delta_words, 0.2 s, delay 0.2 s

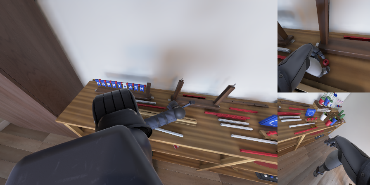R 502 310 -112, 0 100 0, 94 0 34, 96, tips 15 -12 123, 21 106 124, 4 106 125, -13 107 122, -28 104 102. L 313 632 435, 51 84 18, 34 0 -94, 19, tips 16 -23 125, 15 -70 125, 6 -43 74, -10 -40 66, -21 -39 60. Base. Head 70 46. Camera 1487, 0 72 70, 100 0 0

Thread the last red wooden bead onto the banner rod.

R right 0 L right 1 up 1 away 1 tipaway 0 close 10t499492500i500507500m500500500r500500500l500500500 B500500500 E499500
